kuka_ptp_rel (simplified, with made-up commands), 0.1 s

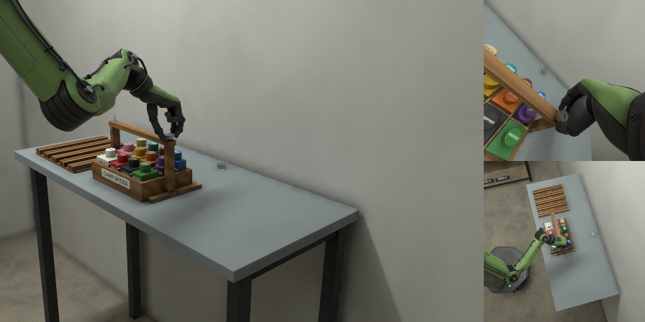R joints 1 36 103 -79 35, 464 -441 180, -10 -25 -96, 84 -54 6, 22, tips 15 27 125, 24 63 125, 6 63 125, -10 40 65. Torso joints 923. Base. Camera -808 -908 557, 93 19 -32, 21 -98 4

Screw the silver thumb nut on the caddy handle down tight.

PTP_REL {A1 0.08, A2 -0.05, A3 -0.02, A4 -0.36, A5 0.30}
GRIP(6.1)
SET_thumb({thumb_x 0.2, thumb_y 1.9, thumb_z -1.0})
SET_index({index_x -0.1, index_y -1.5, index_z -0.7})
SET_middle({middle_x 0.0, middle_y -2.0, middle_z 0.0})
SET_ring({ring_x 0.0, ring_y 0.0, ring_z -1.0})
